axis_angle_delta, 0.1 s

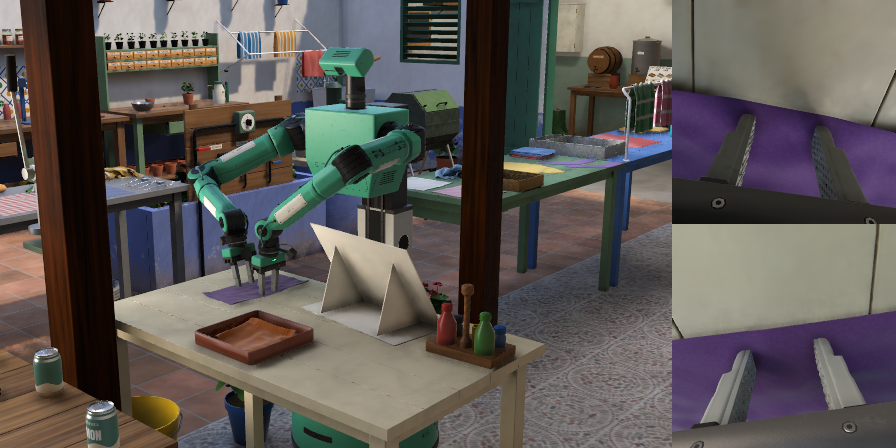R 527 -95 16, 1 24 -97, -100 3 0, 47. L 537 24 14, -1 -6 -100, 100 -3 0, 45. Base. Camera 2434 1944 887, -74 -63 -24, -65 76 -1

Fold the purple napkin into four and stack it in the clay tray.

right position: 0.0 0.1 -0.3; rotation: 0.26 0.96 0.08 0.1; gripper: 4.5
left position: -0.1 0.0 -0.4; rotation: -0.38 0.50 -0.78 0.1
base: 0.0 0.0 0.0
